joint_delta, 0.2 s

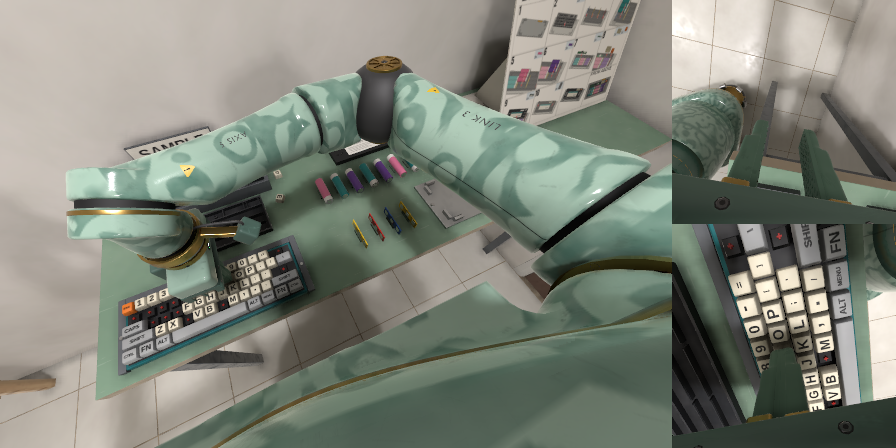R joints 95 -4 -91 99 -134 110 158, 368 98 48, 0 0 -100, -100 0 0, 0. L joints -20 74 48 128 142 -141 -8, 340 452 121, 0 0 -100, 100 1 0, 30. Torso joints 223. Base. Head -24 60. Camera 178 -26 439, 46 -20 -87, -40 -92 0

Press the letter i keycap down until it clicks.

R499503500503500500500501 B500500500 E500500
